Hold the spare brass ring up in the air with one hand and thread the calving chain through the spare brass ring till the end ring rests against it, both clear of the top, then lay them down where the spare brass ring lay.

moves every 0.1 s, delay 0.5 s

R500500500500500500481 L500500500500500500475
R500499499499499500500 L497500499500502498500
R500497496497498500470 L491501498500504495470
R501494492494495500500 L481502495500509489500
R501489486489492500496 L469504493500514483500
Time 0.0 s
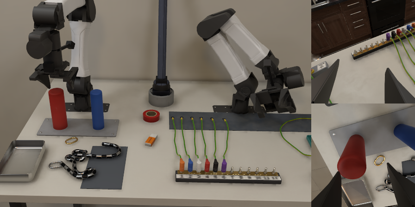C528 R423641533501600501600499498075 L589646511469523408416539538075

R503487480486488500500 L459507491500519479500
R504489478486485499496 L452509491499522476500
R505493478488482498500 L450510490498523475500
R505497478490481497497 L451508490496524475500
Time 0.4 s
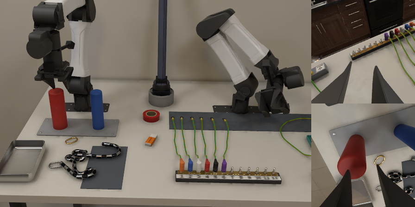C528 R423641533501600501600499499043 L588646511467523408418540540036

R506500477492480497500 L454504488493524475500
R506502477493480497496 L455499486491525474500
R506504476494480497500 L455497485488525475500
R506505476494479497497 L454499486487526476500
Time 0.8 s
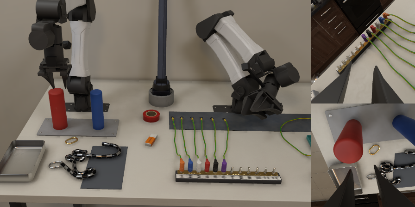C528 R424638527503599488599499516035 L570648507451535420449563559036

R506505477494479497500 L455502487488526478500
R506505478494479497500 L455501487487527479500
R506506480494479497500 L455499485486527480500
R506508482495479497500 L455499485485527481500
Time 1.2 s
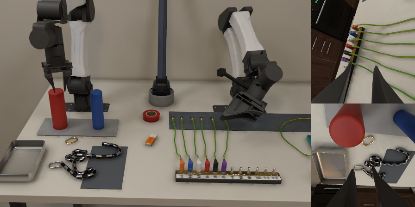C528 R425638521509598481593499537028 L553652506440547435488575565036

R506511486497479497500 L455501485486527481500
R506515491498479497500 L456503487487527482500
R506518494499479497500 L456505489487528482500
R505519496500479497500 L455506491486529483500
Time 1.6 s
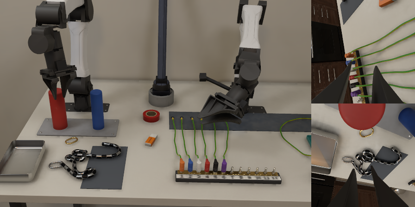C528 R427641513519596479578499563025 L534653502434559453540580545036

R504520496500479498500 L456506492485530484500
R504520497500479498500 L457505492485530484500
R504520497499479498500 L458505492485530484500
R504520497499479497500 L458506492485530485500
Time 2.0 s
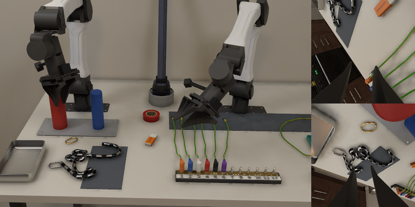C528 R428644508527594480558501582025 L516653497434567466569572509036

R503520498500479497500 L459509493484530486500
R502520499500480498500 L460512493484530487500
R501521501499480498500 L461516493484531487500
R502521502499480498500 L463519493484531488500
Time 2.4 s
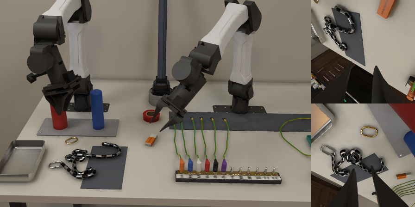C528 R429650507532594488536500593025 L501654495436573475577557471036

R502521502499480499500 L465521493484530488500
R502520502499482499500 L468520494485528489500
R501517503500486499500 L474518495488522492500
R501513502500490499500 L482514497492516494500
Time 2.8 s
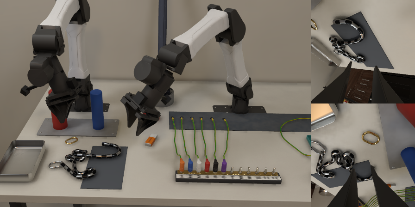C528 R430657507537593497505501600025 L483657491442580484562530427036

R501509501500494500500 L490510499495509495500
R500506501 L495507499
hold
hold
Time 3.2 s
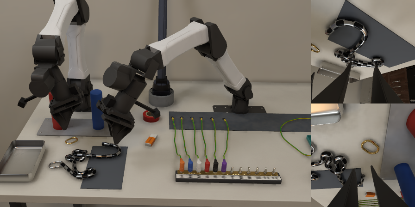C528 R431664507538593505480503598025 L470662488447584488531506405036

hold
R501507501501498500500 L498507500500500498500
R502509501 L496508499500499498500
R505513502502497500500 L492510499501497498500
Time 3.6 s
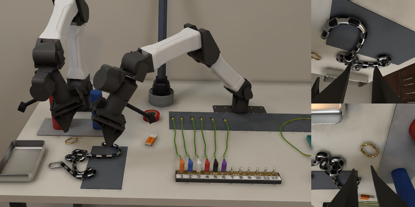C528 R431666508538592507474503597025 L466664487448585488521499402036

R508517502502496499500 L489512500502495497500
R509520502503496499500 L487515501503494497500
R509520502503496499500 L488516502503494497500
R508518501 L492516502
R506516501501498499500 L495515501501497498500
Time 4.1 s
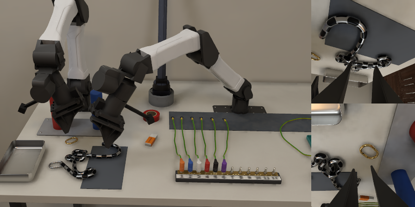C528 R432667508538592508474503596025 L465665487449585488522499402036

R504512501 L498513501
R503509502 L498511500
R503507502
hold
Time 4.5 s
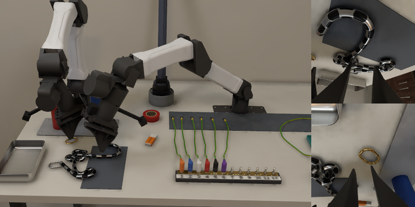C528 R434672508538592512470500595025 L461668487451586487528502404036

hold
hold
L500510502
R504504500 L500510502500499499500
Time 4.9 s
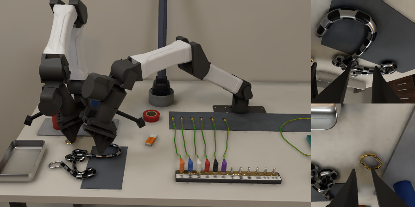C528 R435676509538592513468500595025 L460670487451586487530502405036

R505505500 L501511503
R505507500 L502507504
R504508500500501499500 L500502503499499501500
R504509500 L499498501
R503509501 L497496500
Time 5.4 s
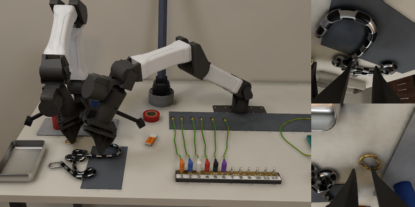C528 R435677509538592513468500595025 L459671487451586487530502405036

R503508501 L497500500
L498504499
L498507499
L497508500
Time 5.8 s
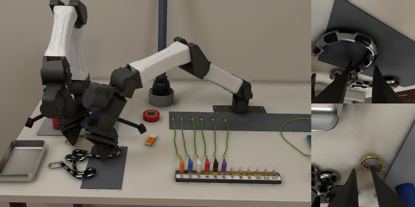C528 R436678508538592512468501595025 L461677488453588488530504405036

L497509500
hold
hold
R503509502
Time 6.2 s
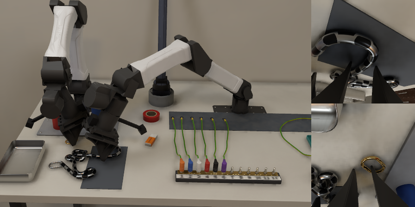C528 R436678508538592512468501595025 L461677488452587488530503405036

R503510502501500499475 L497509500499500501464
hold
L497510500499499500500
hold
R505510497499500498500 L500509497
hold
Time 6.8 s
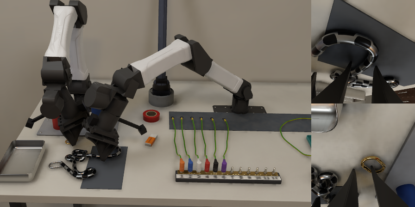C528 R436678508538592512468501595025 L461678488452587487530503405036

hold
R507505495499501497500 L500504498498499500500
R511499493499502496500 L502497497498499501500
R519490490498505493500 L504483496497498503500
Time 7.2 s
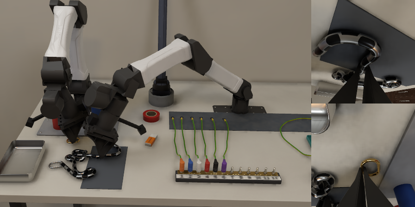C528 R436679509537592514469499595003 L460678488451586487530503405010

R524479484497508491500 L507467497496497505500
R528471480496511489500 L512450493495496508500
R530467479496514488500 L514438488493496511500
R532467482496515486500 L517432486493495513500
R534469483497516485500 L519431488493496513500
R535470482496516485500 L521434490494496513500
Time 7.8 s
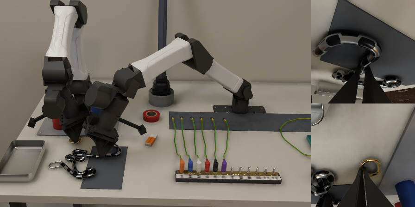C528 R439678509541590513472499596003 L461677488450585487530503405010

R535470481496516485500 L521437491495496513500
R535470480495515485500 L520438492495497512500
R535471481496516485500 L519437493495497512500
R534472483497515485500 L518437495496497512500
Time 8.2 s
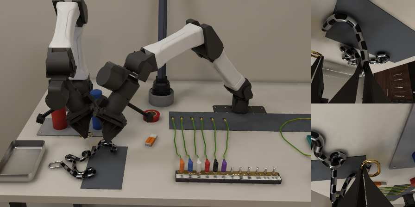C528 R447669503553585504486504599003 L465663487444581482533501406010

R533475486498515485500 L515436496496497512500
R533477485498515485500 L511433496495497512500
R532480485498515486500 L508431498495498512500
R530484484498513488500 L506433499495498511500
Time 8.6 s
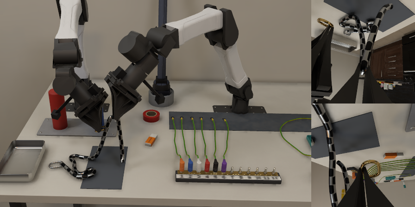C528 R460660497567573489509507599004 L473640483434570473538500407010

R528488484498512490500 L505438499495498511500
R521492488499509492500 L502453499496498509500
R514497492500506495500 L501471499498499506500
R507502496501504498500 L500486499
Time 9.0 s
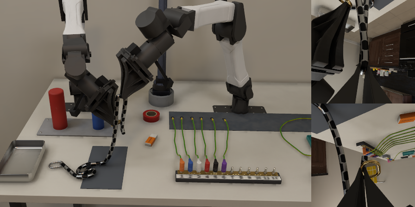C528 R474649488576557468535506594004 L480620480427560467542502409010

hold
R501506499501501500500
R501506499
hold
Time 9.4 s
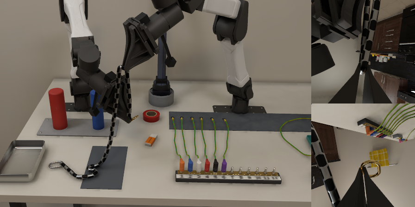C528 R484643482577545455549502587004 L481599479422550462545502410010

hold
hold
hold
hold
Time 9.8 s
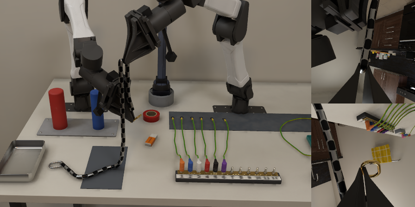C528 R486643481577543453552501586004 L482596479421548462545502411010

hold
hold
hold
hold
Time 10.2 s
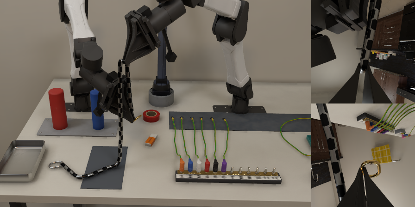C528 R486643481577544453552501586004 L482597479421548462545502411010

hold
hold
hold
hold
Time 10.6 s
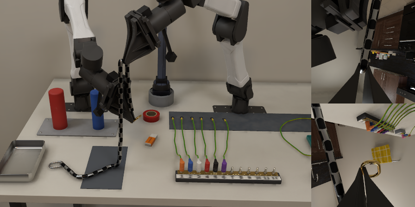C528 R486643481577544453552501586004 L482597479421548462545502411010

hold
hold
hold
hold
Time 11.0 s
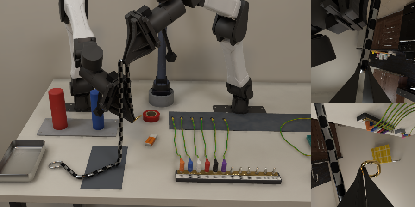C528 R486643481577544453552501586004 L482597479421548462545502411010

hold
hold
hold
hold
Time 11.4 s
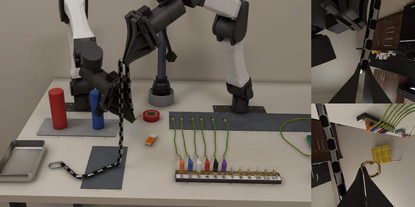C528 R486643481577544453552501586004 L482597479421548462545502411010

hold
hold
hold
hold
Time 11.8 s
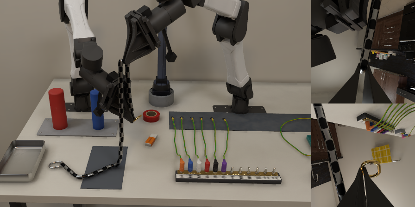C528 R486643481577544453552501586004 L482597479421548462545502411010

hold
hold
hold
hold
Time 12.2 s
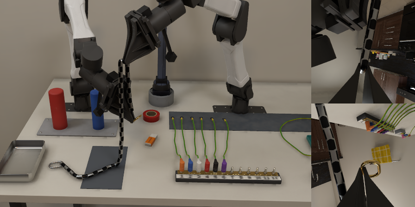C528 R486643481577544453552501586004 L482597479421548462545502411010

hold
hold
hold
hold
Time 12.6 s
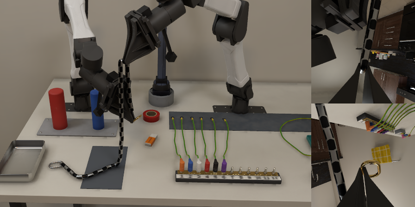C528 R486643481577544453552501586004 L482597479421548462545502411010

hold
hold
hold
hold
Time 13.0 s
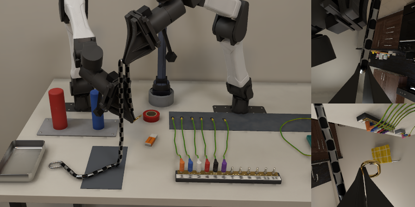C528 R486643481577544453552501586004 L482597479421548462545502411010

hold
hold
hold
hold
hold
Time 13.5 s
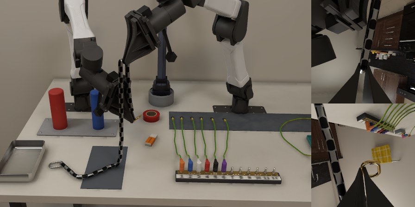C528 R486643481577544453552501586004 L482597479421548462545502411010

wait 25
L499498499
L500498500
L501499503
L502500506
L504497509498499502500
L504490510
L504485511
L502483510
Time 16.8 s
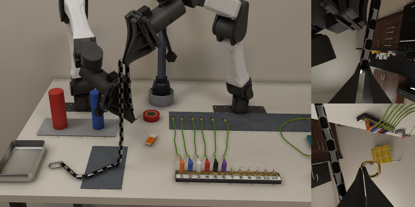C528 R486643481577544453552501586004 L482597479421548462545502411010

L501485509
L499487506
L499489504
hold
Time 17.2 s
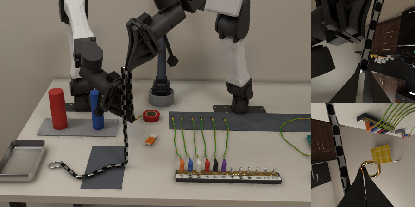C528 R486643481577544453552501586004 L483602482423552462545503411010

hold
hold
hold
hold
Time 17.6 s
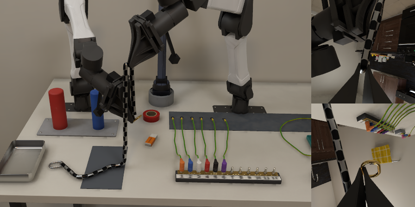C528 R486643481577544453552501586004 L484601484422550462545502411010

hold
L499486501
hold
hold
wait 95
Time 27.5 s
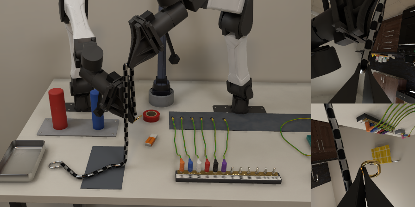C528 R486643482577544453552501586004 L484601485422550462545502411010

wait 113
L500485500496499504500
L500484500
L500482501496499504500
L501481501496499505500
L501478501495499505500
L501477502495499505500
L502477502
L501477502495499505500
L501478502
hold
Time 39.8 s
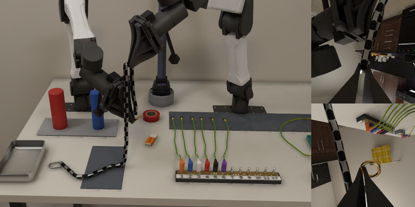C528 R486644482577544453552501586004 L484601485422550462545502411010

L500480502496499505500
hold
hold
hold
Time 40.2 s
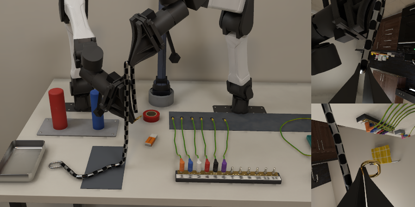C528 R486644482577544453552501586004 L484600485422549461546502411010

hold
hold
hold
hold
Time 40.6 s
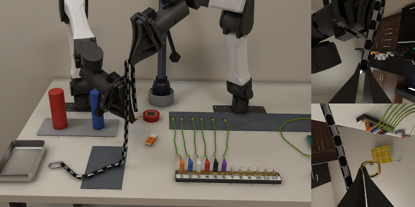C528 R486644482577544453552501586004 L485599485422549460546502411010

hold
hold
hold
hold
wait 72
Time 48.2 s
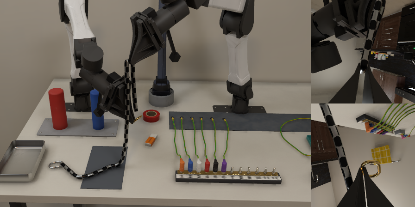C528 R486644482577544454552500586004 L485599485422549461546502411010

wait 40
L500483502
L500485502
L500487502
L499489503
L498491503
L498493503
L499496502
L500498502
L500501502
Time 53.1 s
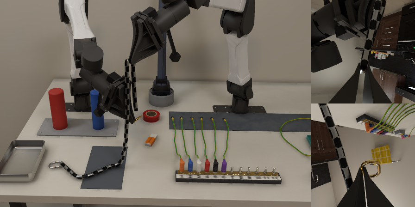C528 R486644482577544454552500586004 L485599485422548460546501411010

L499504501497499503500
L500507499
L502511498
L506515495497500503500
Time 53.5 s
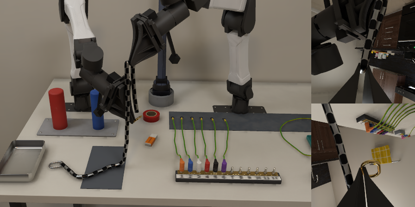C528 R486644482577544454552500586004 L485601486422547460546501411010

L508518492
L509520489
L508522489497501502500
L506521493
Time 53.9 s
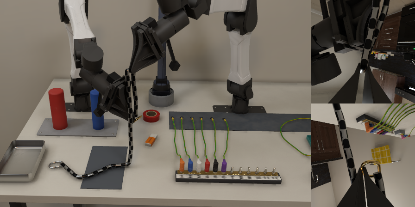C528 R486644482577544454552500586004 L485607486422547460546501411010

L504518495
L502512496
L502504496
L501497497
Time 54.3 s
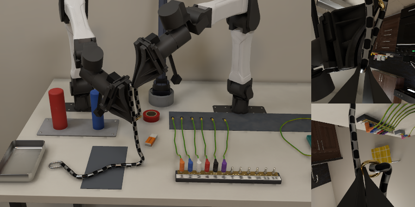C528 R486644482577544454552500586004 L487617483422547459547501412010

hold
hold
hold
hold
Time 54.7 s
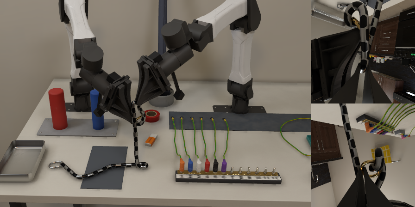C528 R486644482577544454552500586004 L489629481422548460546501411010

hold
hold
hold
hold
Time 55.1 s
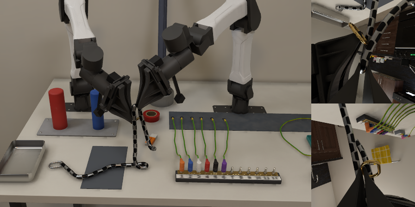C528 R486644482577544454552500586004 L489630481422548459546501411010

hold
hold
hold
hold
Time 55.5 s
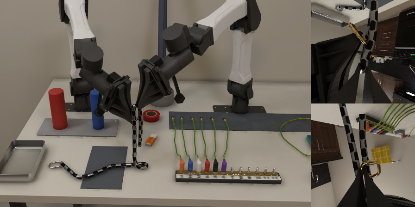C528 R486644482577544454552500586004 L489630481422548459546501411010

hold
hold
hold
hold
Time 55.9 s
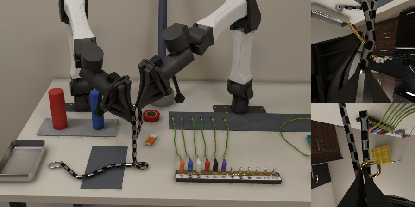C528 R486644482577544454552500586004 L489630481422548459547501411010

hold
hold
hold
hold
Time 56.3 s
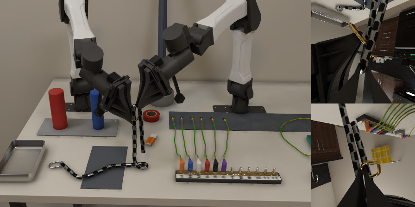C528 R486644482577544454552500586004 L489630481422548459547501411010

hold
hold
hold
hold
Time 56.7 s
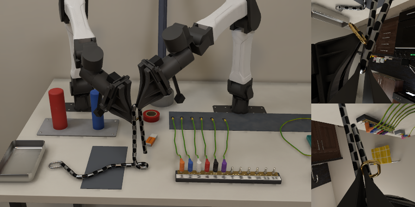C528 R486644482577544454552500586004 L489630481422548459547501411010

hold
hold
hold
hold
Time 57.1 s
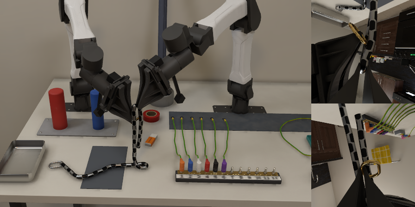C528 R486644482577544454552500586004 L489630481422548459547501411010

hold
hold
hold
hold
